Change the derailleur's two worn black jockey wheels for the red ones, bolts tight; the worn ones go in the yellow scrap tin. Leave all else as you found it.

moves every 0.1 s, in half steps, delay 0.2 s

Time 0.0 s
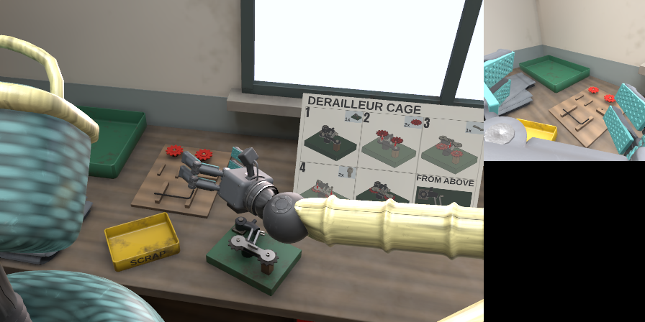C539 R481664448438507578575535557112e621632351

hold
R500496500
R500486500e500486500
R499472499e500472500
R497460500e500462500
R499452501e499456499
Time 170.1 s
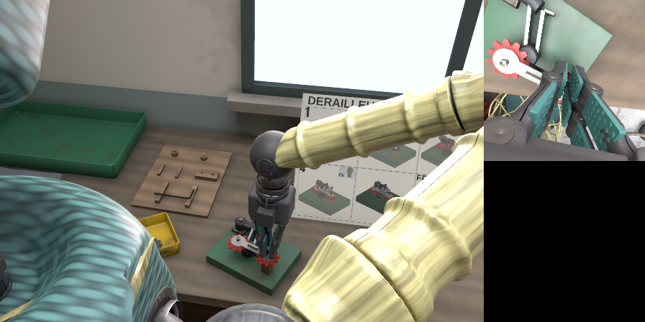C539 R512704429500600500590500457006e602584381

R506500489499600499500e510506490
R503500489500600500500e506502492
R502500487500598500500e506502492
R499500487497596500500e504504496
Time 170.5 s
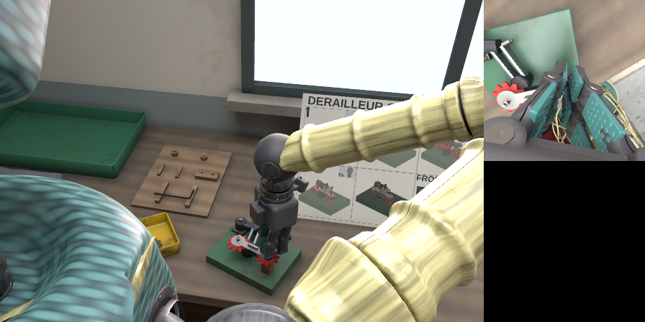C539 R514704427500600501535501406006e604585378

R497500489497596500500e503504497
R495500489500596500500e501504499
R493498490500596500500e501504499
R492498491497598500500e500504503
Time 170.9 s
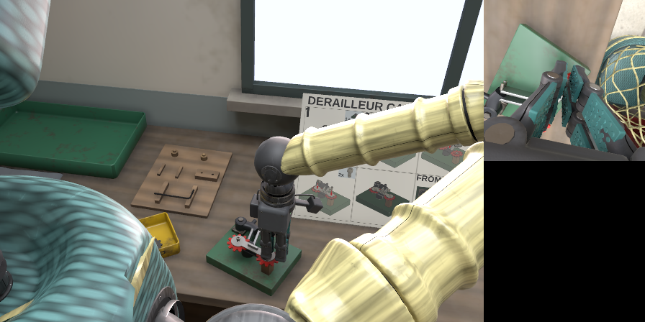C539 R514704425500600501462501408006e605585377

R489498491499598501500e500504503
R489500494500596500500e501504504
R487500495500596500500e500506506
R487498498499596501500e496504507
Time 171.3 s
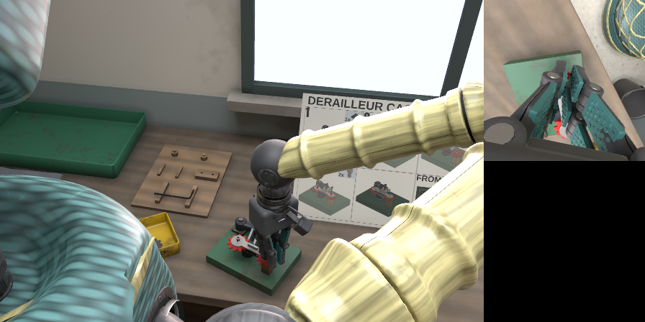C539 R512704423500600500413501450006e605586377

R486498500499596501500e494504508
R487500501500596500500e497506508
R487500504500596500500e497506508
R489498505501596501500e496506507
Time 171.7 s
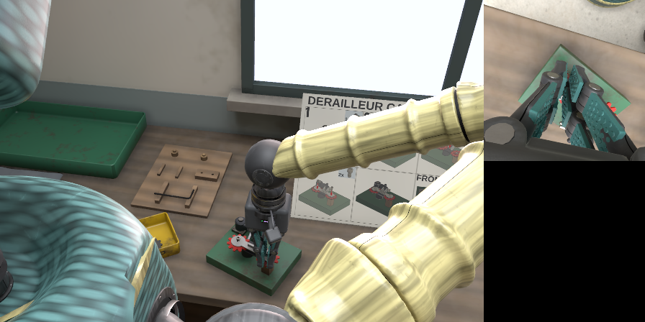C539 R509704423501600500405501531006e604587379

R490498507501590501500e497506506
R493498507501574501500e498504504
R496498504500542500500e500502503
hold
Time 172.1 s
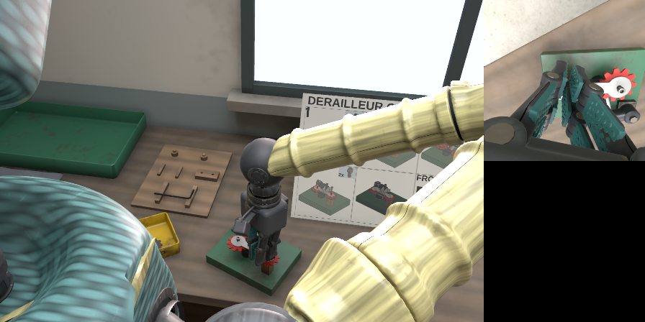C539 R508704424501600500447500585006e603588381

hold
R499498499501500501510
R499500499500500500508
hold
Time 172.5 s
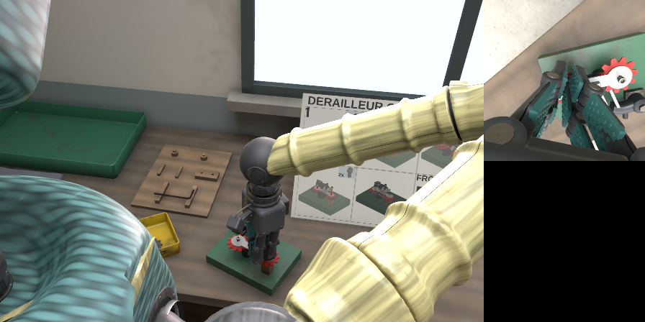C539 R507704425500600500457500590007e603588381

R500500500500478500500
R503500494500446500500
R506500492500422500500e506498492
R507500493500410500500e509502489
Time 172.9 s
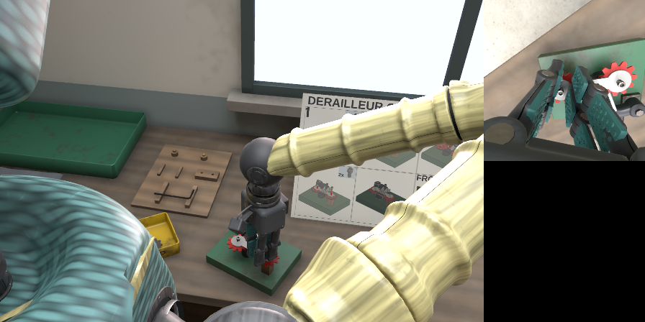C539 R507704424500600500446500584015e603588381

R510500493500404500500e506498489
R510500496500404500500e505494490
R509498497500404500500e503494492
R510498499500402500500e505496490
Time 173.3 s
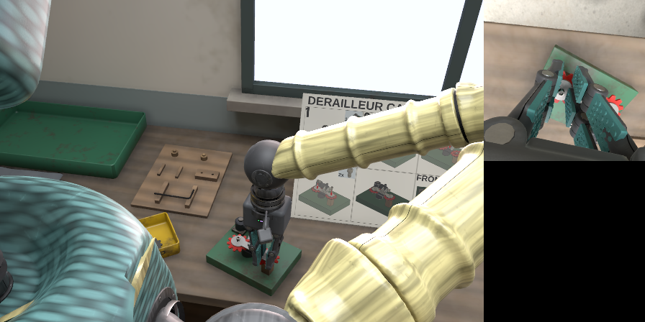C539 R509704423500600500408500539015e604587379

R511500500500402500500e502496493
R510500505500404500500e502496496
R507498507500404500500e500496497
R507500507500404500500e499496499
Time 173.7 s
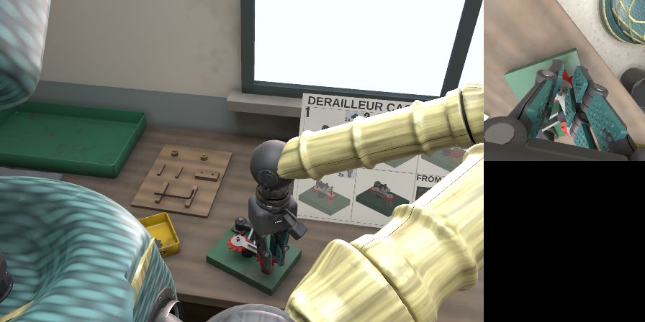C539 R512704423500600500409500457015e605586377

R507500510500404500500e496496501
R505498511500402500500e499498501
R503500511500402500500e496496504
R500500511500404500500e493494507
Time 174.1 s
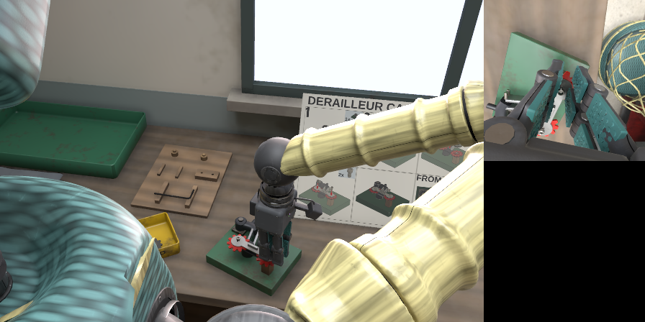C539 R513704424500600500453500412015e605585377

R498500510500404500500e491494508
R495498510500400500500e494496508
R494498511500398500500e491496511
R493500510501400501500e494498508
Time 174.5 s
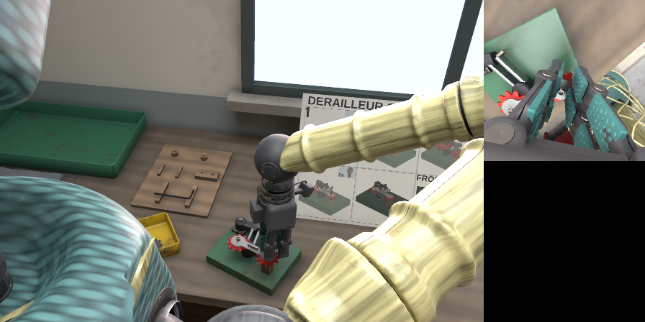C539 R514704427500600500526500403015e604584378

R490500507501400501500e493498510
R490500504500404500500e491496511
R490500504500414500485e493498510
R491498503500440500500e493496507
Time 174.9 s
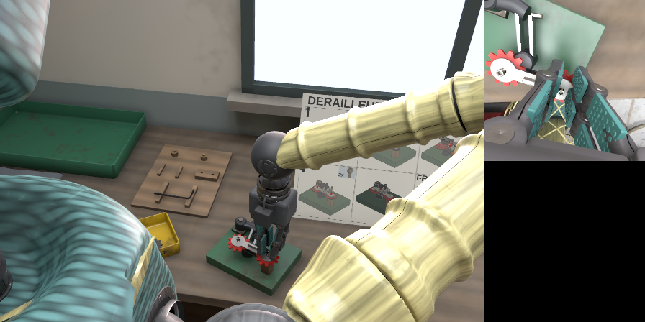C539 R512704429500600500590500457015e602584380

R496498501500474500500e497498503
hold
hold
R501500499500522500500
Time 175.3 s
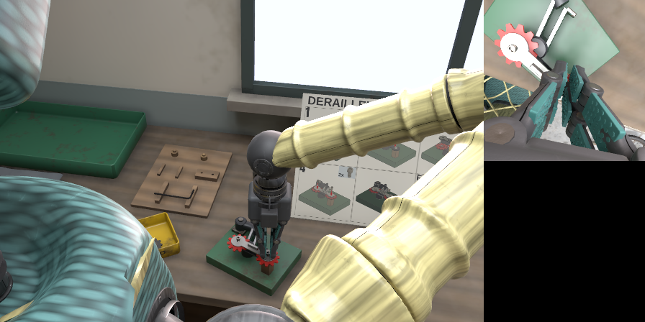C539 R511704430500600500600500492007e601583382

R506500497500556500500e509502492
R507500496500580500500
R509500495501594499500e509502489
R509498492501598499500e512508486
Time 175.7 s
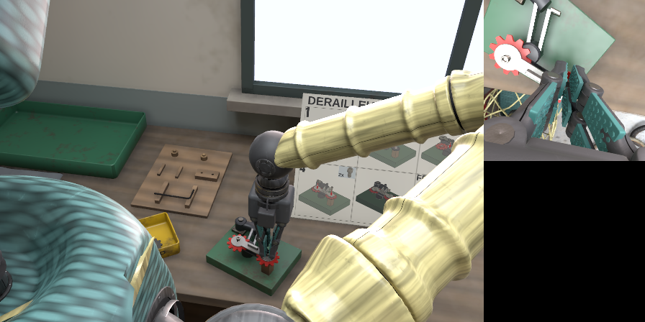C539 R512704429500600500593500464006e601583381

R507500490499600499500e507502490
R506500489497600500500e504500493
R502498487499600499500e509504492
R500498489499598499500e506504494
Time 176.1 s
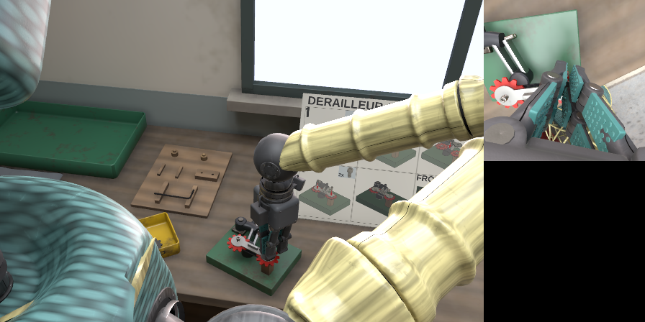C539 R514704428500600500544500410006e603584378

R497498489500596500500e506502494
R495498489500596500500e504504496
R495498489499596501500e499504499
R493498490499598501500e501504499
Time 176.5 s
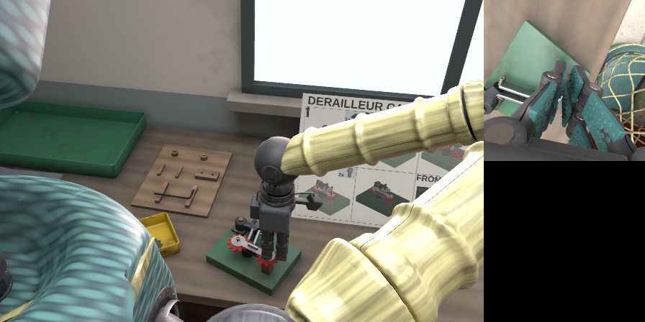C539 R514704425500600501479501402006e605585377

R490498490500598500500e500506503
R489498494500596500500e498504504
R487498495499596501500e497504506
R486498497499596501500e500506506
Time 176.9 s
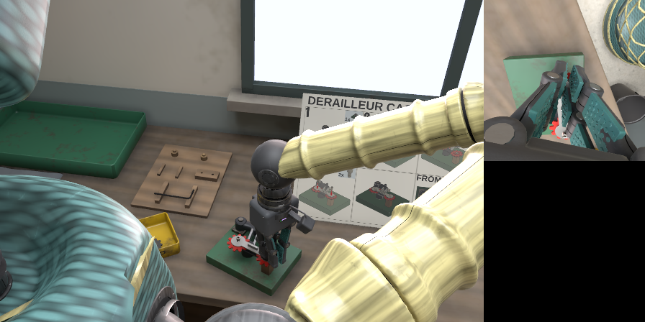C539 R512704423501600501413501450006e605586377

R487498498500596500500e498506507
R487498501500596500500e494504508
R487498504500598500500e498504507
R489498505501598501500e496506507
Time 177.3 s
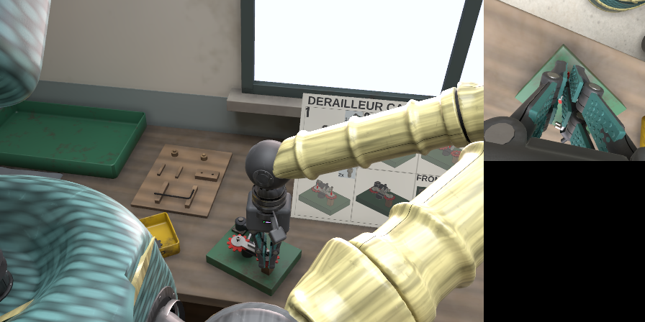C539 R510704423501600500402501522006e604587379

R490498507501592501500e497504506
R493498507501584501500e500506503
R494498506500558500500e500504503
R496498501500526500500
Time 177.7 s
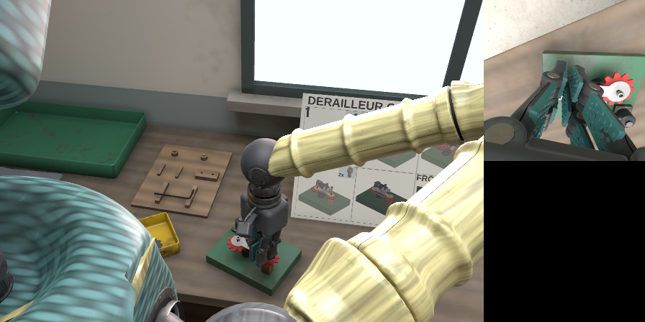C539 R508704424500600500435500576006e603588381

hold
R499498499
R499498499500498500510
R499498499500498500508
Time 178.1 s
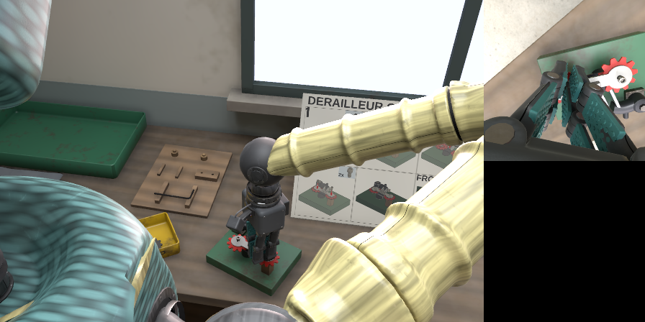C539 R507704425500600500458500591006e603588381

hold
hold
hold
R501500499500478500500
R503500494500446500500
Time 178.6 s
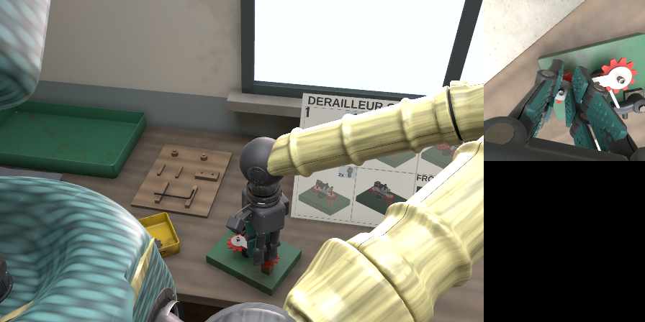C539 R507704424500600500457500590015e603588381

R504500493500422500500e503498494
R507502493500410500500e510502490
R510502493500404500500e507498490
R511500495500404500500e505494490
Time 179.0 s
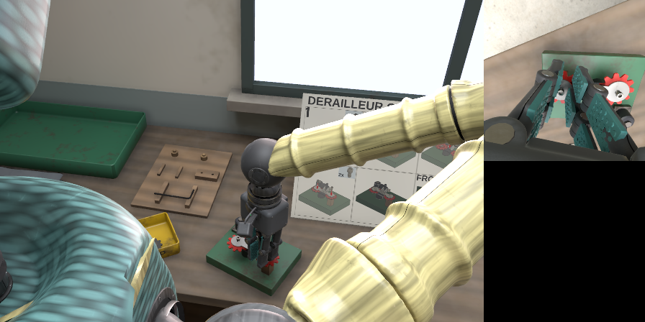C539 R508704424500600500428500569015e603588380

R509498497500404500500e505494490
R508498500500402500500e503494492
R510500502500402500500
R510500505500404500500e503496494
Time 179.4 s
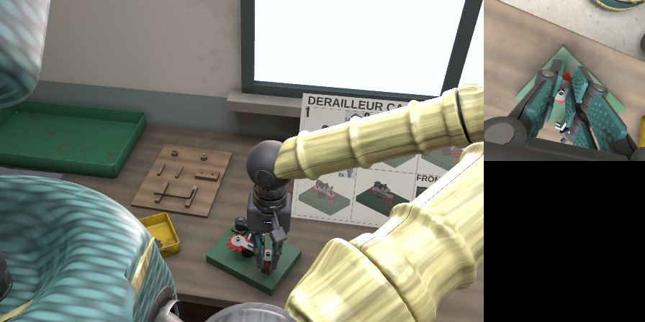C539 R510704423500600500400500503015e605587378

R508498506500404500500e502498496
R507500507500404500500e503496497
R507500510500402500500e500496500
R505500511500402500500e499496501
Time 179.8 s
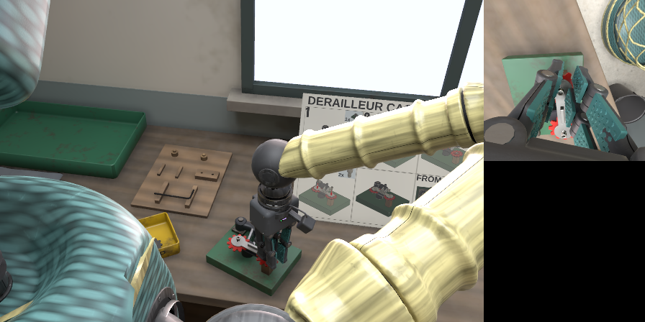C539 R512704423500600500419500442015e605586377

R501500510500404500500e496494504
R498498510500404500500e494494506
R497498511500402500500e497496506
R497500511500400500500e494496508
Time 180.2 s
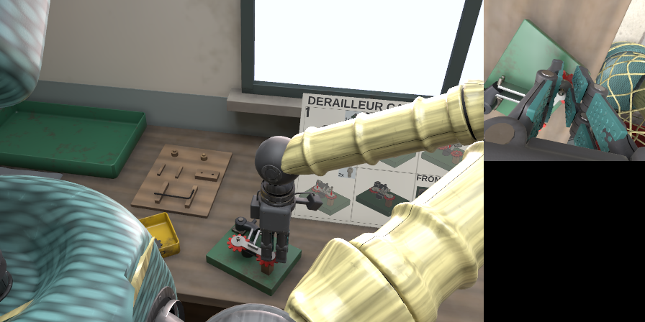C539 R514704426500600500489500401015e605585377

R495500510501400501500e491494508
R493500510501400501500e490494510
R490498507501400499500e491496511
R489498505500404500500e491498511
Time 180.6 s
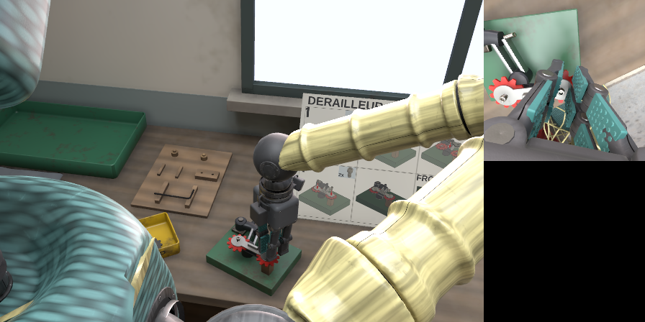C539 R513704428500600500561500421015e603584379

R490500504500414500485e493498510
R493500501500440500500e496498507
R497500500500474500500
hold
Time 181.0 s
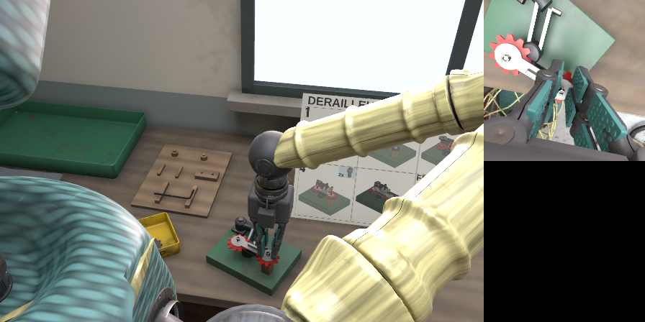C539 R511704429500600500598500480013e601583381

hold
R501500499500522500500
R506500497500554500500e504500493
R507500496500580500500e507502490
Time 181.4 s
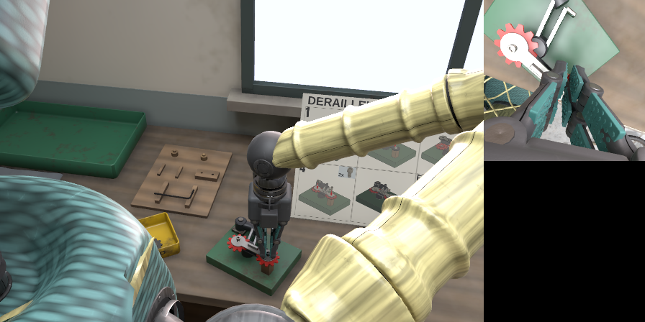C539 R511704429500600500600500492006e601583382

R509500495500594500500e509504489
R509498492500600500500e510506488
R507498490499600499500e507502490
R505498490499600499500e504500493
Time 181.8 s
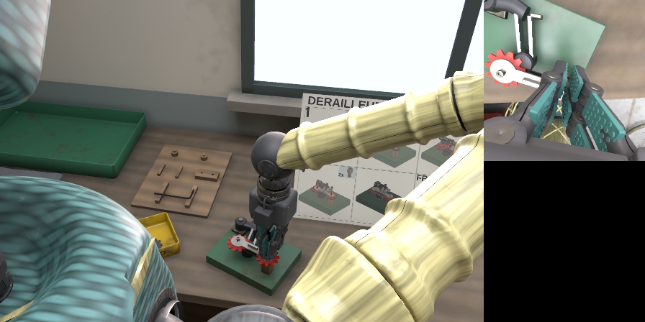C539 R513704429500600500580500441006e602584380

R503498489499600499500e504504493
R500498489499598499500e506504494
R499498487500596500500e507504493
R496498487500596500500e504504496
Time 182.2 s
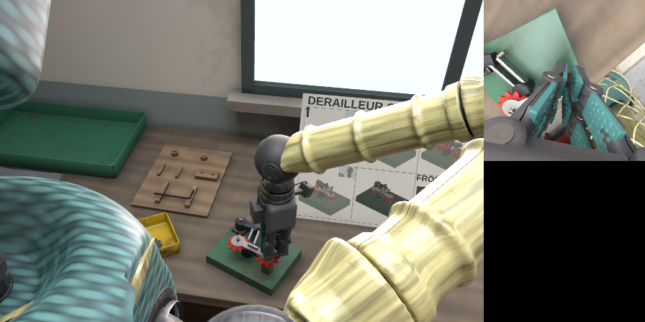C539 R514704427500600500516500401006e604584378

R495498489499596501500e503504497
R493498490497596500500e499504501
R490498490497596500500e500504503
R490498493500598500500e500506503
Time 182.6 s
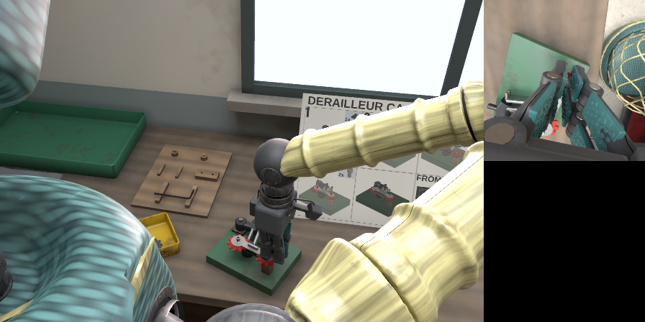C539 R513704424500600501445501416006e605585377

R489498494500598500500e497504506
R487498495500596500500e496506507
R487498498500596500500e498506507
R487498501499596501500e498506507
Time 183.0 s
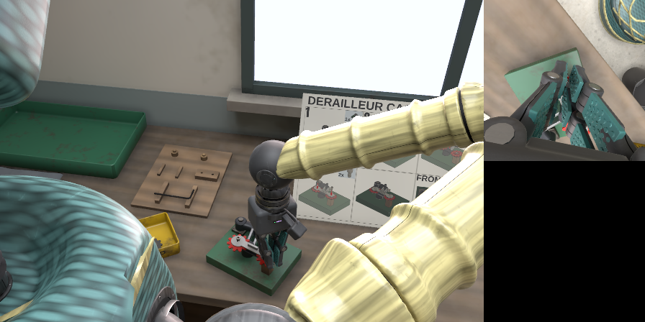C539 R511704423501600500403501476006e604586378

R489498503500596503500e497504506
R489498505501598501500e496504507
R490498507500592500500e498506507
R493498507500584500500e497506506
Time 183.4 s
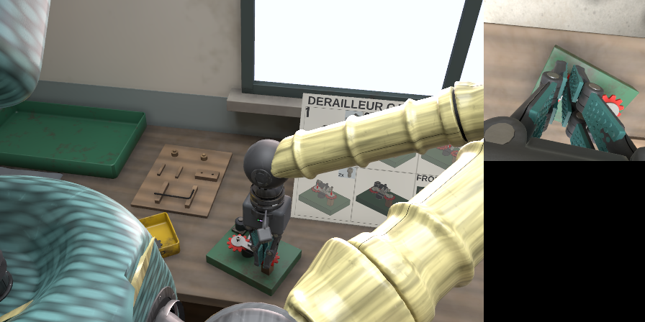C539 R509704423500600500412500548006e604587380

R494498506500560500500e500504503
R496498501500526500500e499502501
hold
hold
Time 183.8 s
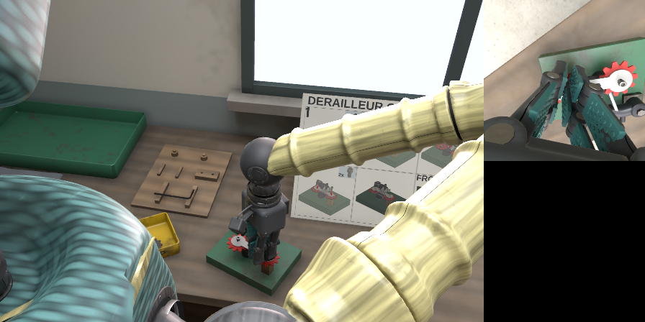C539 R507704425500600499455501589006e603588381

R499498499501500501510
R499498499501500501508
R499500499500498500500
R501500499500478500500
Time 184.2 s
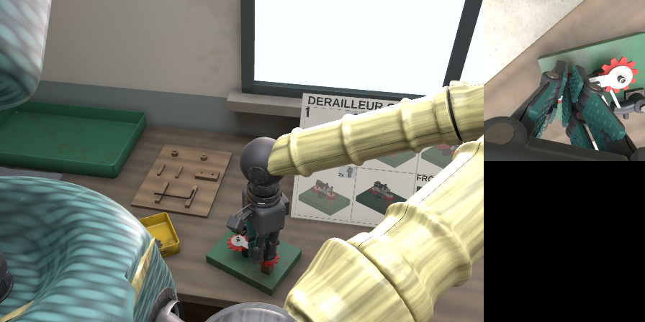C539 R507704425500600500458500591007e603588381

R503500494500446500500
R506500492500420500500e502496496
R507500493500408500500e504500493
R509500495500404500500e507498490
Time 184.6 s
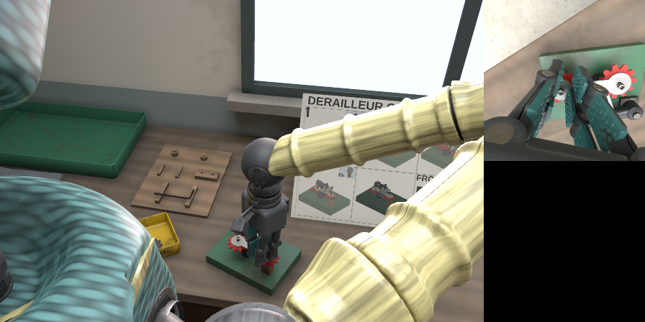C539 R508704424500600500447500585015e603587381

R510500496500404500500e505496490
R510498496500404500500e503494492
R510500499500404500500e502494493
R511500503500404500500e504494493
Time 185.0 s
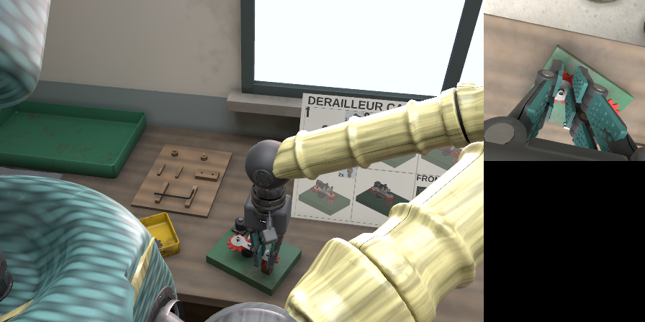C539 R510704423500600500402500521015e604587379

R510500505500402500500e503496494
R508498506500402500500e500494497
R507500507500404500500e499496499
R504500510500404500500e499496501
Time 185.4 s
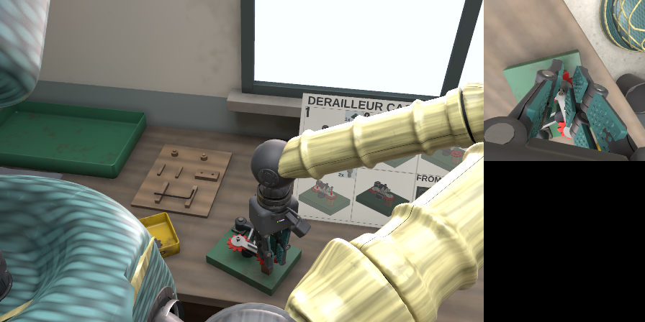C539 R512704423500600500414500449015e605586377

R504500510500402500500e499496501
R503498511501402501500e494494503
R500498511501404501500e497494503
R498498510501404499500e496498507
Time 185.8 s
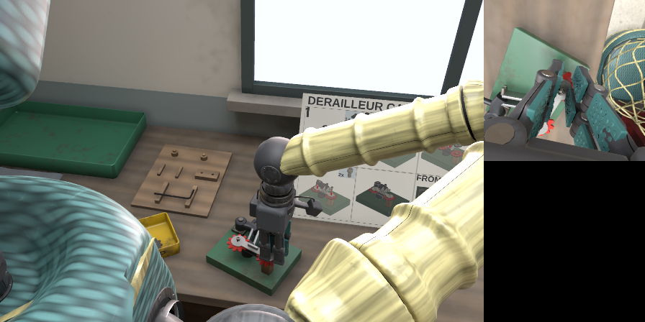C539 R514704425500600500471500404015e605585377

R497500511501402499500e493496510
R494500511500400500500e493498510
R493500510500398500500e493498510
R490500507500398500500e490494512
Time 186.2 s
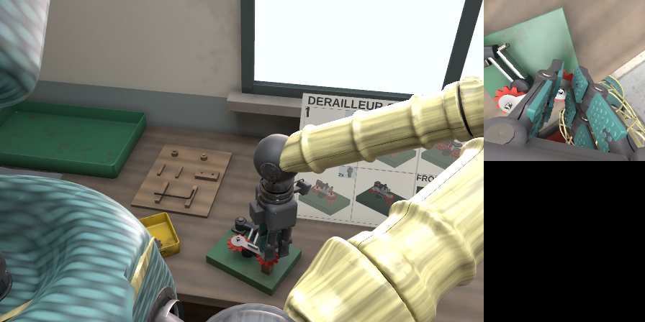C539 R514704427500600500535500406015e603584378

R489500505500404500500e490494512
R489500503500414500485e494496508
R493500501500440500500e494498506
hold
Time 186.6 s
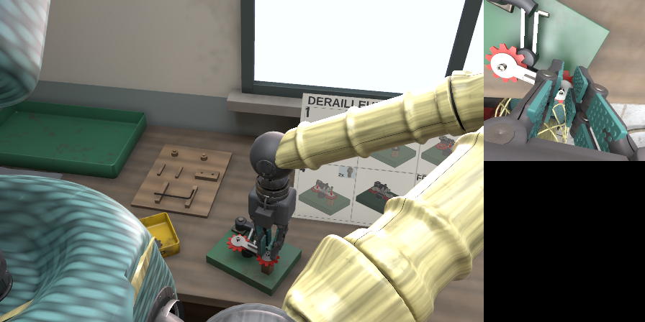C539 R512704429500600500594500466015e601583381

R499500501500496500500
hold
R503498500500522500500
R506498500500554500500e507502493
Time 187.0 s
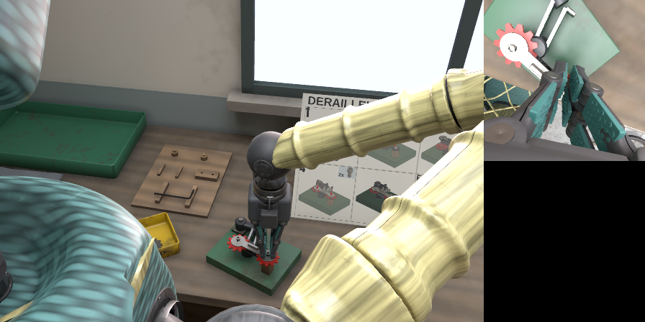C539 R511704429500600500600500492007e600583382

R509498497500580500500
R509498495500594500500e510504488
R509498492501600499500e512508486
R507498490499600499500e507504490
